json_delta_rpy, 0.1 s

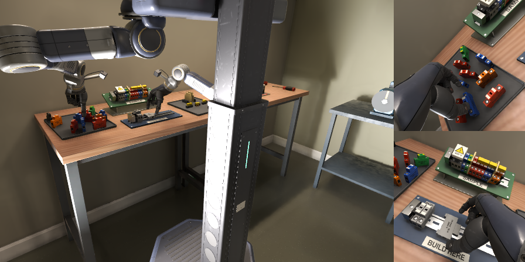R 417 1 874, 0 36 -93, 100 2 0, 45, tips 15 5 125, 15 86 126, 6 44 73, -10 40 64, -21 39 58. L 468 306 903, 3 -1 -100, -98 21 -3, 23, tips 15 -20 125, 15 -73 126, 6 -44 74, -10 -40 66, -21 -39 59. Base. Camera -579 570 1235, 70 -60 -39, -65 -76 3

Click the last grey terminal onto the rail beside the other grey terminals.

{"right": {"position": {"x": 0.4, "y": 1.8, "z": -0.4}, "rotation": {"roll": -0.6, "pitch": -0.6, "yaw": -0.3}, "grip": 0.42, "ring": {"ring_x": 0.1, "ring_y": -0.2, "ring_z": 0.9}}, "left": {"grip": 0.25}}
